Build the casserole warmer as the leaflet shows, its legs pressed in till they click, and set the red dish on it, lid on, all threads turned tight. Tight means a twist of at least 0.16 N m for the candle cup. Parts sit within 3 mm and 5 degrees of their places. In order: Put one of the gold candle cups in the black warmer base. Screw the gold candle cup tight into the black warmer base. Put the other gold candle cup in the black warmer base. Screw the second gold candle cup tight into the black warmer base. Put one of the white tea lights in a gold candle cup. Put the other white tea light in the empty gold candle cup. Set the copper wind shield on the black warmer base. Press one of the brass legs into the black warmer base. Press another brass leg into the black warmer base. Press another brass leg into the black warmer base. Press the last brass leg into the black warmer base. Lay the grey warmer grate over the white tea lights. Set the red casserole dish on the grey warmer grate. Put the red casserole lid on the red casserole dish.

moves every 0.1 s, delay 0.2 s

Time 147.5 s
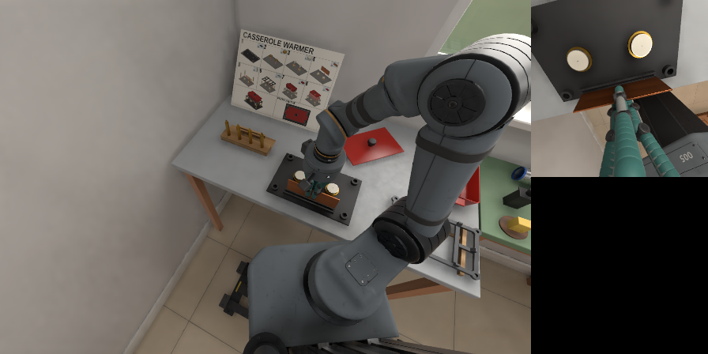C558 R535661335499600498600501508008e558542305 E496558

R498509500
R500509500e497505503
R500508500e498507502
R500506500e498506502
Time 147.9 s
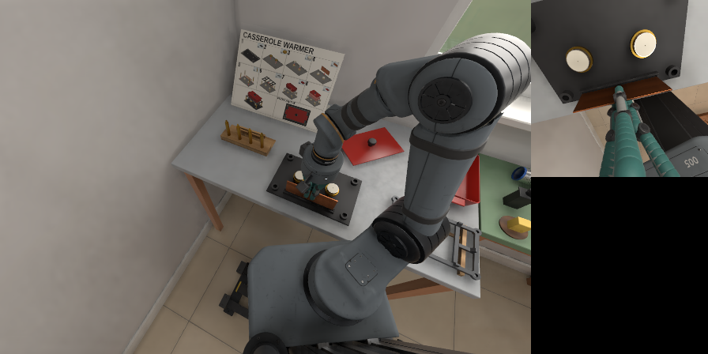C558 R534664335499600498600501508008e556543308 E496558

R500504501
R500502500
hold
R501500500
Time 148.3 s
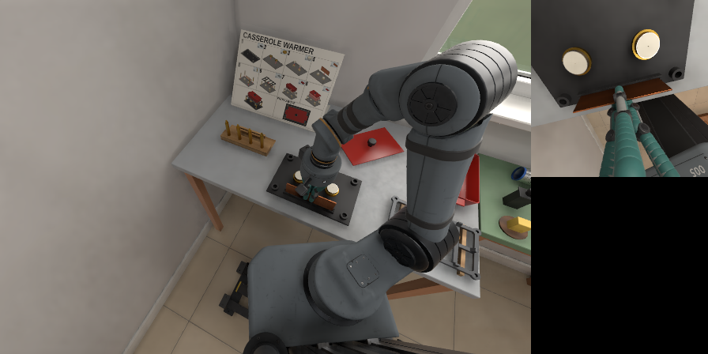C558 R534667335499600497600501508008e555546309 E496558

hold
hold
R500500500500500500516
hold
hold
